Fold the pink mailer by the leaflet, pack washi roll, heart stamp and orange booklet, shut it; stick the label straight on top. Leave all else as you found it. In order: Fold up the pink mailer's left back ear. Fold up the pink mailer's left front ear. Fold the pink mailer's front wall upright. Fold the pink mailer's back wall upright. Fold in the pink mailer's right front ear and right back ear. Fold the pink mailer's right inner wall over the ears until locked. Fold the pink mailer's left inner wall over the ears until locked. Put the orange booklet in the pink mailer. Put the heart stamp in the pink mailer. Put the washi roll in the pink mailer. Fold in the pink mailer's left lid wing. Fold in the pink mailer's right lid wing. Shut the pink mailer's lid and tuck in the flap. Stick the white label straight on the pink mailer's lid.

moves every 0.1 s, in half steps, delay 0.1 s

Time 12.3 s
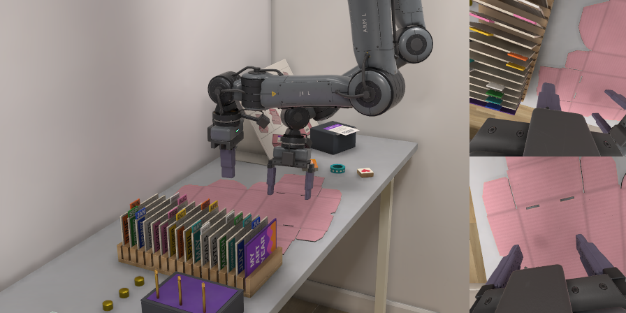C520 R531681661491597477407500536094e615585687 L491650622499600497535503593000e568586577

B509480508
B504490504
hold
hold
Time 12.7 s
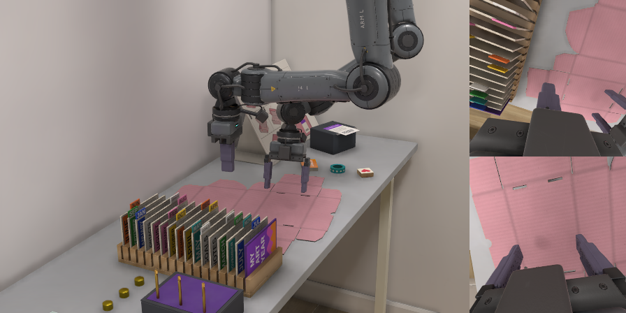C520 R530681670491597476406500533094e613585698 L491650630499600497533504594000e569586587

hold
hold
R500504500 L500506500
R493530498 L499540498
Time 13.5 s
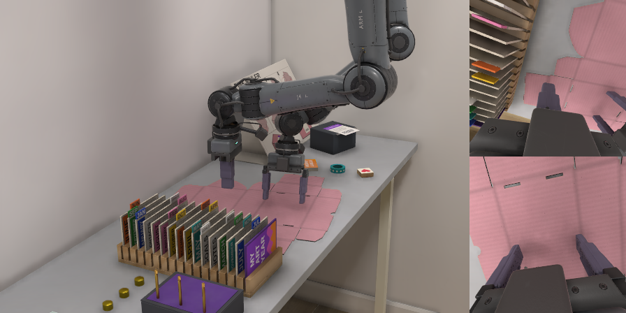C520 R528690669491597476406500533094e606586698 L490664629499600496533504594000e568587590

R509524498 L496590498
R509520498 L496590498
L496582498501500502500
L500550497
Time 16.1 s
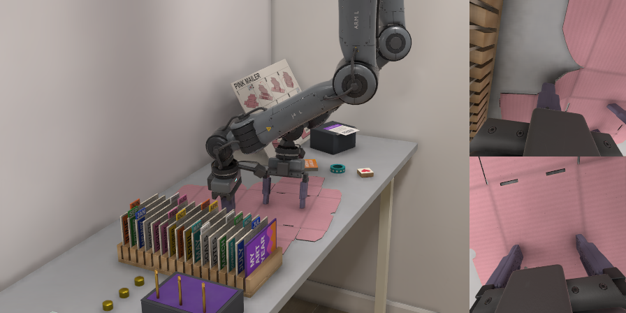C520 R529693668492597477406500534094e605586699 L491684635505599514532485593000e563587603

L528492570502502499500
L533516582494502502500
L524528568490500503500
L520544550490498503500
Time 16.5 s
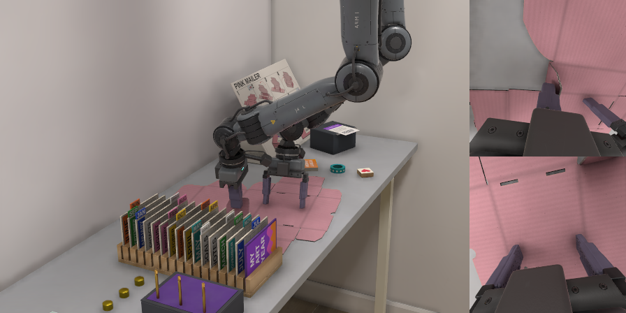C520 R529693669491597477406500534094e605586699 L496684650505599515533485593000e566587607

L514552533493498504500
L509538514496500501500
L504512499
L503476472494500502500
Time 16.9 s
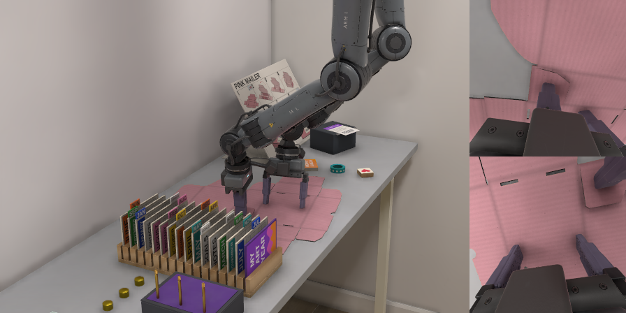C520 R529693669491597476406500534094e605586699 L498692657504599509533490594000e559587610

L508450440488500504500
L524460421488500504500
L543484416490500503500
L562500421
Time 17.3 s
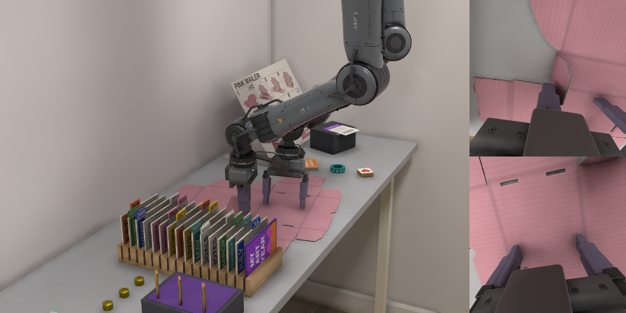C520 R529693669491597476406500534094e605586699 L503685642500600501533499595000e570587597

L573506428496502501500
L577508432
L575508434496500501500
L577510432
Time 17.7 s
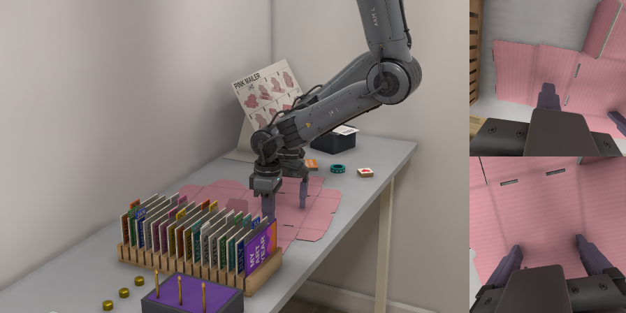C520 R529693669491597476406500534094e605586699 L520686627500600499533501594000e584582586

L575512434498500501500
L576520441498500501500
L569530452496500501500
L543530473
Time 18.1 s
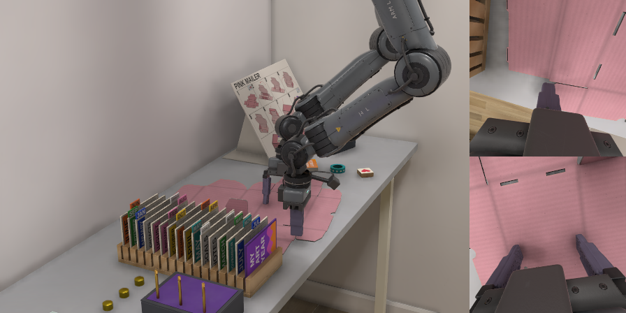C520 R529693669491597476406500534094e605586699 L534690615499600497533503594000e593578580

L516522497500500500500
L506512513
L508502519
L507494515503500497500
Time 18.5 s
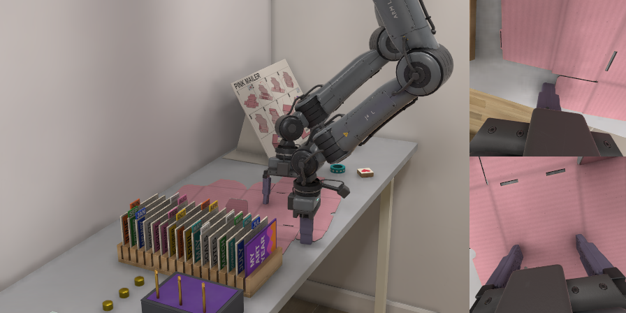C520 R529693669491597476406500534094e605586699 L538694615499600497533504594000e594577579

L506488513509500495500
L507474518518500493500
L508460522526500491500
L511456530529502492500
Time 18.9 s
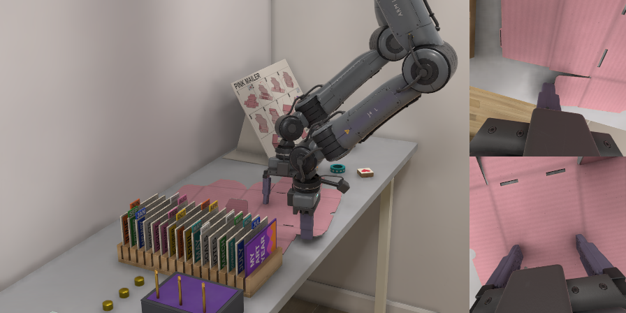C520 R529693669492597477406500533094e605586699 L539690616502600504532495594000e596576580

L514458540526502491500
L521470558
L525490572503500500500
L529514580494500502500
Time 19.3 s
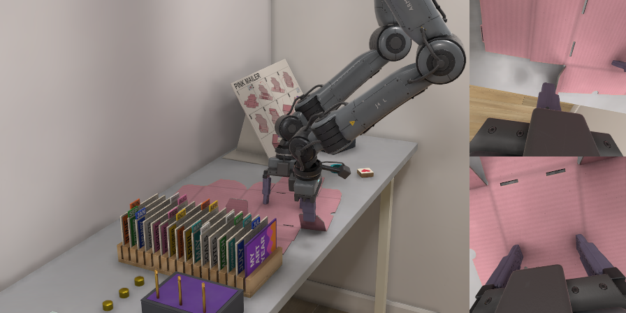C520 R529693669492597477406500533094e605586699 L542682628506598518533481593000e603573586

L526528567490500503500
L520544550490500503500
L512552531493500504500
L506536513496500501500
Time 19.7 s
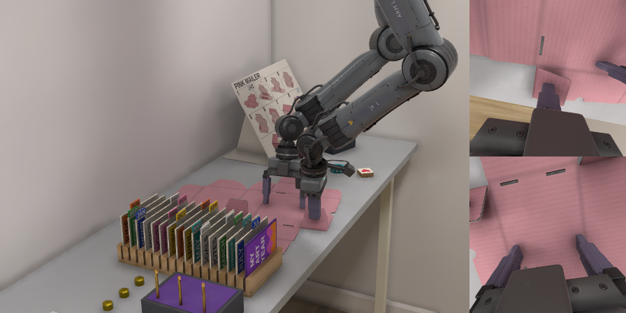C520 R529693669491597476406500533094e605586699 L546689639504599511533488594000e598576587

L506512501497500500500
L515478477494500502500
L529458453488500504500
L543470442487500503500
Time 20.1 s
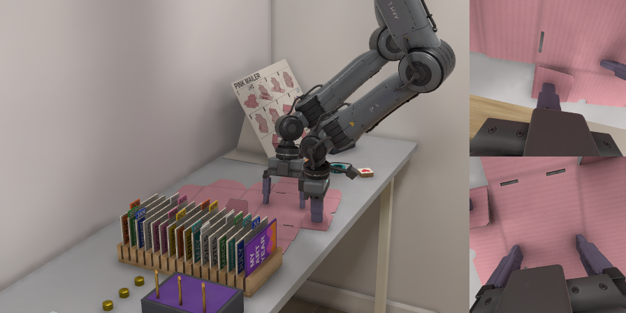C520 R529693669491597476406500533094e605586699 L549689636502600506533493594000e597577587

L549492447490500503500
L535500464494500502500
hold
L499500498
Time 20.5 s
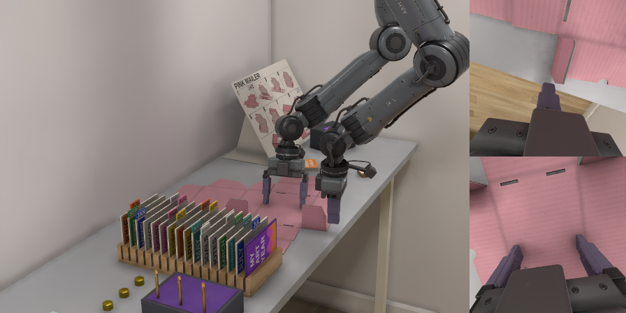C520 R529693669492597476406500533094e605586699 L557686627500600500533500594000e602572578

hold
hold
hold
hold
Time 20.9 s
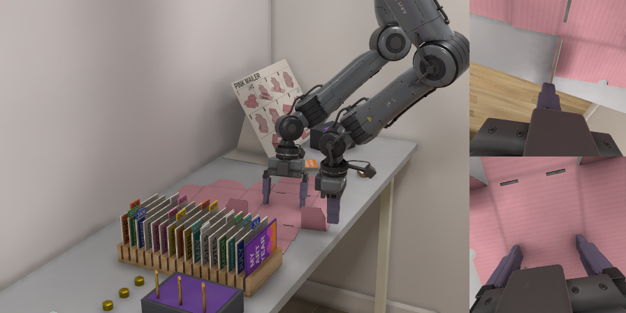C520 R529693669491597476406500533094e605586699 L556687627500600500533500594000e602572578

hold
L493502504
L482498507498500501500
L476482509
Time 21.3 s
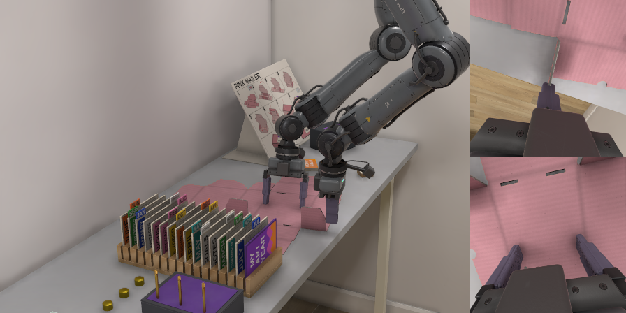C520 R529693669491597476406500533094e605586699 L555686628500600500533500594000e601573579

L472464510
L460460514
L454464517
R509520498498498501500 L450470518
